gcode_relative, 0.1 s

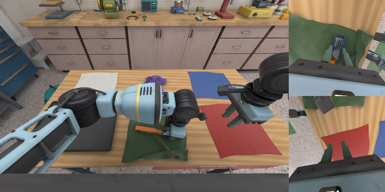R 367 -307 1003, 0 -1 -100, 100 -1 0, 29. L 365 -123 887, -1 0 -100, -98 18 1, 27. Base. Head 0 49. Camera 166 0 1363, 66 0 -75, 0 -100 0

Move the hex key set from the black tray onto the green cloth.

T2 G91 G1 X-0.1 Y0.0 Z-1.0 A0.0 B0.0 C0.0 S0.3
